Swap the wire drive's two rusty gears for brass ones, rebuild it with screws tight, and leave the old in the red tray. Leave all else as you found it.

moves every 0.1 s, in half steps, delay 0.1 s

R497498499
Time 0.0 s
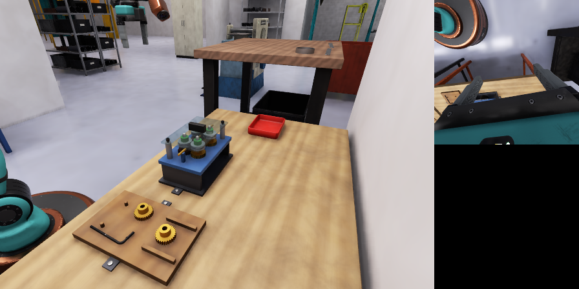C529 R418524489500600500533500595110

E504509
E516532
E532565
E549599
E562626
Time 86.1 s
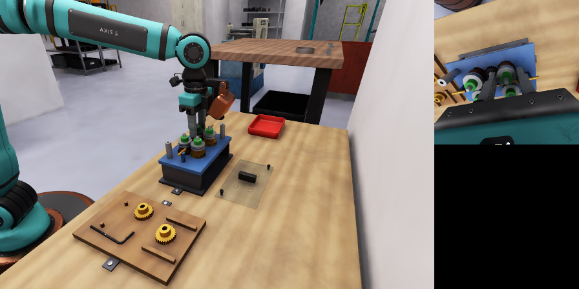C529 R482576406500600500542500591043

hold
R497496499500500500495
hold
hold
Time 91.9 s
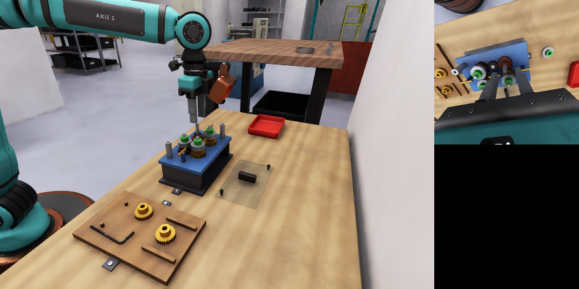C529 R482566407500600500542500591038

R497560499
R497550499
R497532499
R497516499
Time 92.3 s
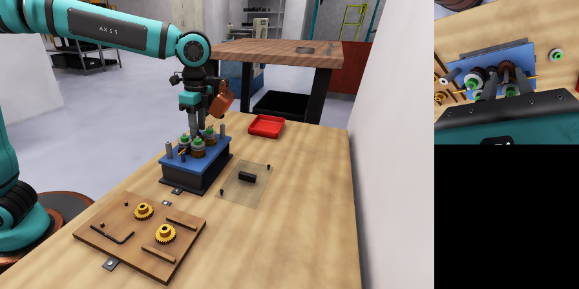C529 R482576406500600500542500591038

hold
hold
hold
R497498499502500499495
hold
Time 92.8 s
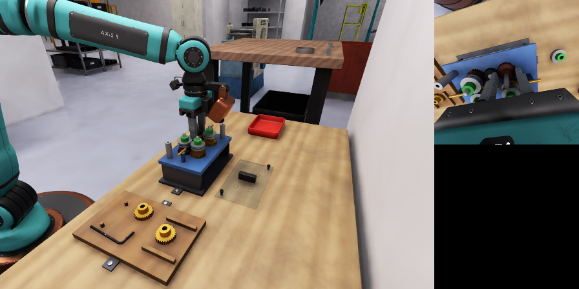C529 R482578406500600500542500591038

hold
hold
hold
R497496499499498498495
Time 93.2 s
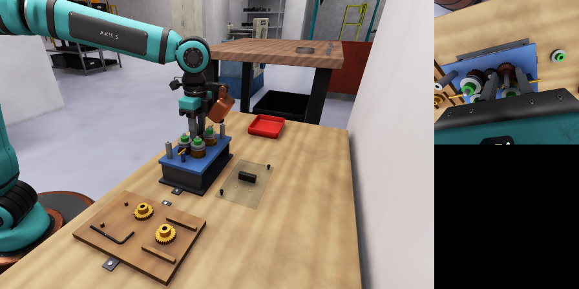C529 R482579406500600501542499591033

hold
R497496499500500500495
R497498499500500500500
R497498499500500500495
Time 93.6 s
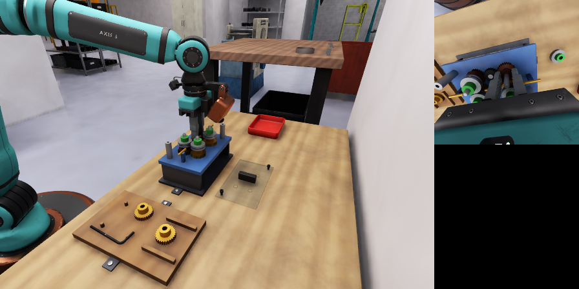C529 R482578406500600500541500591023

hold
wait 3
R497484499
R499468498
R499446498
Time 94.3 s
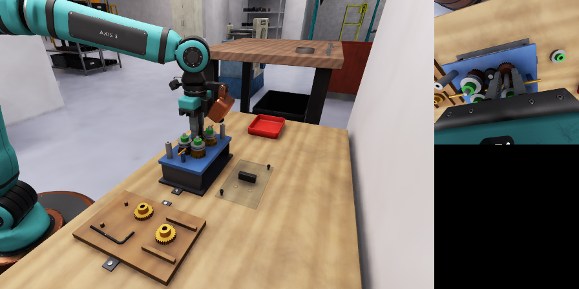C529 R482578406500600500541500591023

R497432499
R497422499
R498422501
R507426506
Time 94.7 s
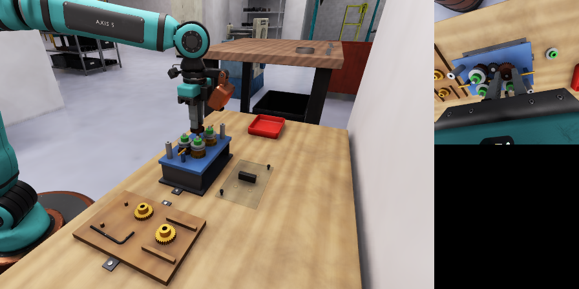C529 R482568406500600500541500591023

R519436518
R544450544
R570466567
R590482589
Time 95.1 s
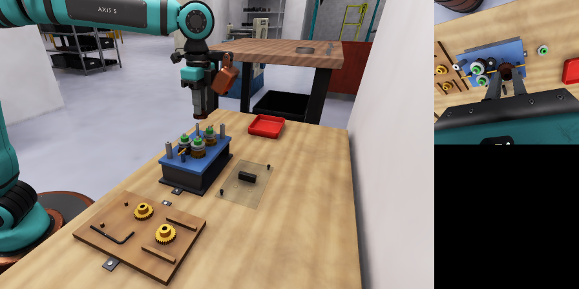C529 R487558411500600500541500591023

R602496601
R607506606
R607516607
R607526606
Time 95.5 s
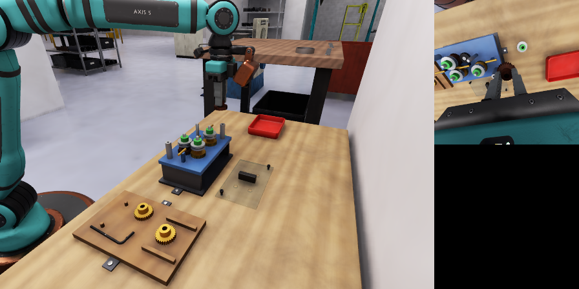C529 R501559425500600500541500591023

R605536602
R602546601
R602552599
R600556600
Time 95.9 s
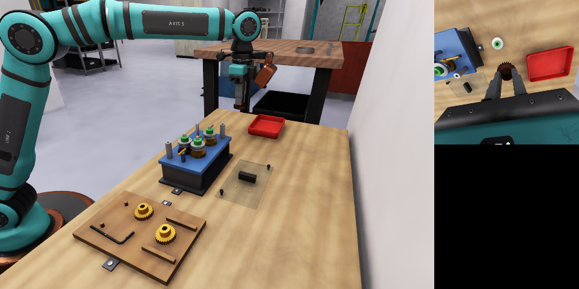C529 R518564441500600500541500591023

R602558599
R602558599
R602558599
R598556596
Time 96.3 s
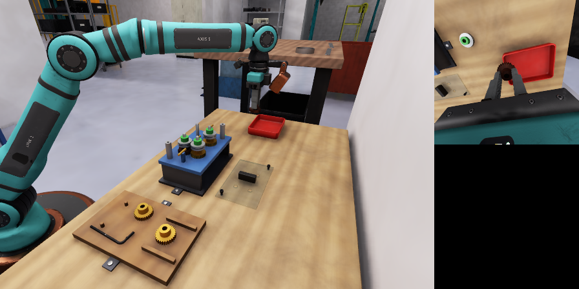C529 R536575458500600500541500591023

R591552591
R572542573
R552530553
R529516531
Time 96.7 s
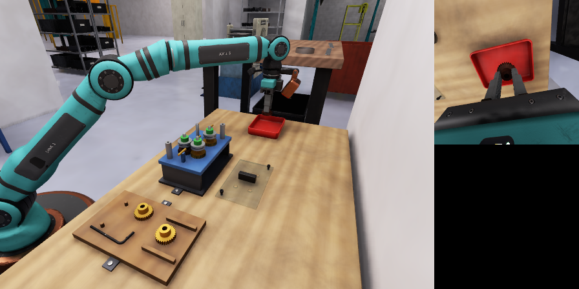C529 R549583471500600500541500591023

R514504516
hold
hold
hold
